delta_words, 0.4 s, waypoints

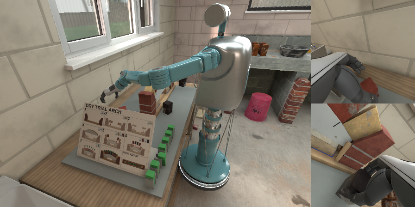R 258 580 1479, 0 100 0, -76 0 65, 50, tips 15 13 124, 21 78 125, 4 78 126. L -314 492 921, -22 89 41, 87 -1 49, 70, tips 15 -4 124, 21 -89 125, 4 -89 125. Base. Camera 709, -1 50 86, 100 2 0

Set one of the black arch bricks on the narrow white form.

R up 2 close 15t501527494i500484497m500489497 L left 41 down 61 near 18 ccw 8 tipleft 1 open 1t500500500i500500500m500499500 B500500500
